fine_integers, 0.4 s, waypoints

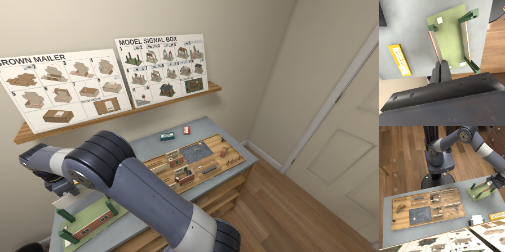R 504 373 179, 0 -1 -100, -98 -18 0, 3. Base. Camera 16 111 755, 68 -39 -62, -50 -87 0
50420,37335,17857,24138,-20064,116,290,0,0,0

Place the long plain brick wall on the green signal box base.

50497,37293,12046,24120,-20052,52,0,2,6,3
